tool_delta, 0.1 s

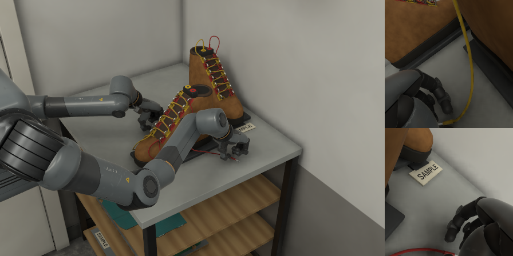R 136 940 1156, -1 100 0, 81 0 58, 6, tips 17 30 107, 25 62 109, 6 44 75, -13 40 67. L -138 942 1318, 0 100 -1, -76 -1 -64, 6, tips 17 -31 108, 25 -62 109, 6 -44 75, -13 -40 66. Base. Camera 951, 0 58 81, 100 0 0

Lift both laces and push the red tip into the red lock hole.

R504500501500500501500t500500500i500501499m500500500r500500500 L505498501500500484500t500500500i500500500m500500500r500500500 B500500500
